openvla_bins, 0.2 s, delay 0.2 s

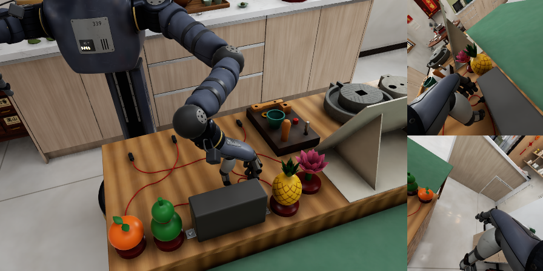R -456 -66 657, 7 77 63, 1 63 -78, 96, tips 15 -12 123, 21 106 124, 4 106 125, -13 107 122, -28 104 102. L 93 115 747, 9 82 56, -96 23 -18, 45, tips 15 -16 124, 21 -76 125, 4 -76 125, -12 -75 121, -28 -77 109. Base. Camera 629, -7 -77 -63

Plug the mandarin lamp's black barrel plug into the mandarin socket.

128 128 127 128 128 128 255 128 128 128 128 128 128 128 128 128 128 128 128 128 128 128 110 110 142 132 170 162 113 128 128 128 128 128 128 128 128 128 128 128 128 128 128 128 128 128 128
